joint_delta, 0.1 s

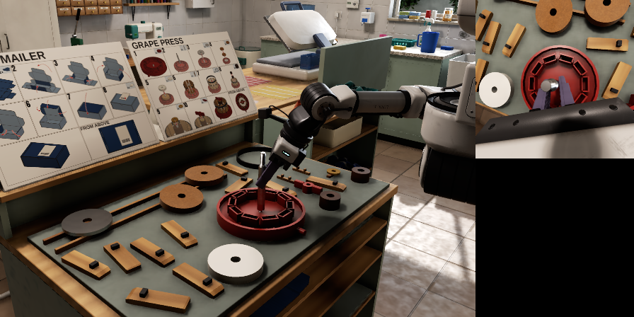R joints 83 92 -83 140 -98 66 -150, 641 -11 994, 43 26 -86, 50 -87 0, 17. Torso joints 669. Base. Camera 94 712 1412, 61 -70 -37, -75 -66 2

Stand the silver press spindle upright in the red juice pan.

R500499498500499500500517 B500500500
